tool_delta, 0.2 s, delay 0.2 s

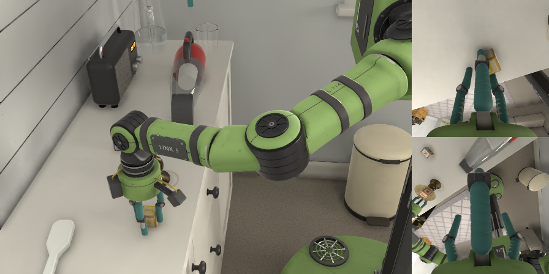R -47 396 1157, 0 100 0, 14 0 99, 102. L -156 715 708, 0 100 0, 14 0 99, 39. Camera 738, -3 58 81, 100 5 0

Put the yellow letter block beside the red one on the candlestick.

R500500500500500500501 L499500443500500500461
